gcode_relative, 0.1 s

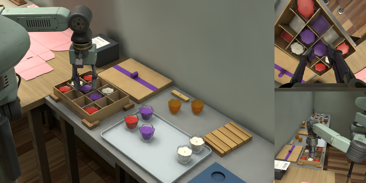R 602 -15 63, 0 0 -100, -44 90 0, 45. Base. Camera -364 -751 877, 72 39 -58, 48 -88 0

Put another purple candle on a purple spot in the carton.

G91 G1 X0.0 Y0.0 Z0.0 A0.0 B0.0 C0.0 S60.1
